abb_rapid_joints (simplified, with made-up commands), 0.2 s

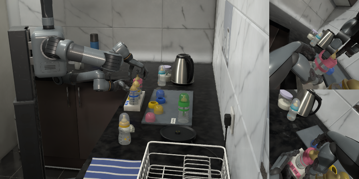R joints 70 40 -78 112 37 -81 92, 558 33 133, 1 2 -100, 100 1 1, 70, tips 15 3 123, 27 88 125, 6 90 125, -13 41 60. L joints -1 17 -43 117 123 67 -31, 535 40 71, 89 -38 -26, -39 -92 0, 67, tips 16 -5 123, 27 -89 125, 6 -88 125, -13 -42 60. Torso joints 721. Base. Camera 138 -1927 727, 19 93 -32, 98 -20 -1
T_ROB_R: MoveAbsJ [69.8,39.5,-77.9,112.3,37.2,-81.5,91.5], v10, fine, tool0;
T_ROB_R: g_MoveTo 70.1;
T_ROB_R: Set_thumb [14.9,2.7,123.3];
T_ROB_R: Set_index [27.4,88.4,124.9];
T_ROB_R: Set_middle [5.6,90.1,124.8];
T_ROB_R: Set_ring [-13.3,41.3,60.3];
T_ROB_L: MoveAbsJ [-0.5,16.8,-42.6,117.3,122.7,66.9,-31.3], v10, fine, tool0;
T_ROB_L: g_MoveTo 66.7;
T_ROB_L: Set_thumb [16.0,-5.3,123.0];
T_ROB_L: Set_index [27.4,-88.6,124.5];
T_ROB_L: Set_middle [5.6,-88.2,125.0];
T_ROB_L: Set_ring [-13.4,-42.1,60.0];
Set_torso [720.8];
Set_base [0.0,0.0,0.0];

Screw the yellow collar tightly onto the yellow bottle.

T_ROB_R: MoveAbsJ [71.9,42.3,-75.6,114.6,41.0,-82.7,90.1], v200, fine, tool0;
T_ROB_R: g_MoveTo 74.0;
T_ROB_R: Set_thumb [15.9,0.7,123.5];
T_ROB_R: Set_index [27.5,91.3,125.0];
T_ROB_R: Set_middle [5.6,91.7,124.7];
T_ROB_R: Set_ring [-13.3,40.3,65.7];
T_ROB_L: MoveAbsJ [-4.3,18.8,-44.2,122.6,121.0,68.5,-31.9], v200, fine, tool0;
T_ROB_L: g_MoveTo 65.0;
T_ROB_L: Set_thumb [16.5,-5.7,123.1];
T_ROB_L: Set_index [27.1,-87.7,124.4];
T_ROB_L: Set_middle [5.6,-87.6,124.7];
T_ROB_L: Set_ring [-13.4,-41.1,64.9];
Set_base [0.2,0.0,0.0];
